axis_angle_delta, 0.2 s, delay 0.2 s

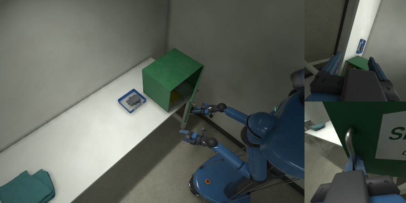R 532 108 991, 62 70 -36, 75 -66 0, 12. L 399 334 1011, 81 36 -45, 41 18 89, 85. Base. Camera 23 870 2270, 49 -33 -80, -56 -83 0

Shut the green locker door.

right position: 5.0 3.1 -0.1; rotation: -0.08 -0.02 -1.00 3.2; gripper: 0.8
left position: 0.1 0.0 0.0; rotation: 0.12 -0.33 -0.94 0.1
base: 0.0 0.0 0.0
